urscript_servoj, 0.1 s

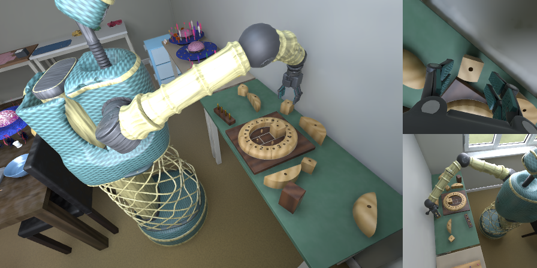R joints 115 3 42 73 -47 -59 14, 866 65 101, 0 0 -100, 53 -85 0, 77. Torso joints 579. Base. Camera 335 -764 803, 1 71 -71, 97 -17 -15
servoj([1.9998, 0.0551, 0.7310, 1.2799, -0.8149, -1.0257, 0.2508])
rq_move(81)
set_torso([0.579])
set_base([0.000, 0.000, 0.0000])

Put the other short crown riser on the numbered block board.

servoj([1.9950, 0.0528, 0.7288, 1.2772, -0.8153, -1.0223, 0.2506])
set_base([0.000, 0.000, -0.0003])
